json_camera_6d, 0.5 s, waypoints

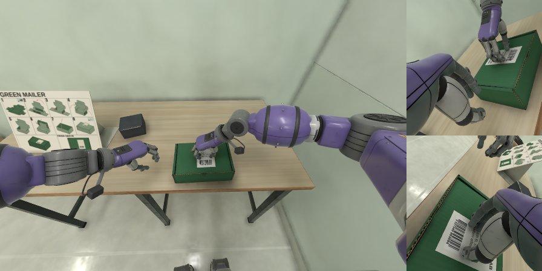R 8 86 575, 0 60 80, -100 -2 2, 34, tips 15 22 124, 23 70 125, 6 71 126, -10 41 66. L -190 98 487, 18 51 84, -63 71 -29, 25, tips 15 -27 124, 23 -67 125, 7 -67 125, -10 -40 66. Base. Camera 571, 0 -69 -73
{"right": {"position": [0.008, 0.086, 0.575], "rotation": [-0.030, 0.798, -0.602, -1.000, -0.025, 0.016], "gripper": 0.034, "thumb": [0.015, 0.022, 0.124], "index": [0.023, 0.070, 0.125], "middle": [0.006, 0.071, 0.126], "ring": [-0.010, 0.041, 0.066]}, "left": {"position": [-0.190, 0.098, 0.487], "rotation": [0.752, 0.483, -0.449, -0.635, 0.715, -0.294], "gripper": 0.025, "thumb": [0.015, -0.027, 0.124], "index": [0.023, -0.067, 0.125], "middle": [0.007, -0.067, 0.125], "ring": [-0.010, -0.040, 0.066]}, "base": [0.000, 0.000, 0.000]}

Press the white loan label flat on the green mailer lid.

{"right": {"position": [0.014, 0.085, 0.572], "rotation": [-0.030, 0.792, -0.609, -1.000, -0.023, 0.020], "gripper": 0.035, "thumb": [0.015, 0.022, 0.124], "index": [0.024, 0.072, 0.126], "middle": [0.006, 0.071, 0.126], "ring": [-0.010, 0.041, 0.067]}, "left": {"position": [-0.193, 0.099, 0.489], "rotation": [0.743, 0.488, -0.457, -0.646, 0.701, -0.301], "gripper": 0.025, "thumb": [0.015, -0.027, 0.124], "index": [0.023, -0.067, 0.125], "middle": [0.007, -0.067, 0.125], "ring": [-0.010, -0.040, 0.066]}, "base": [0.000, 0.000, 0.000]}
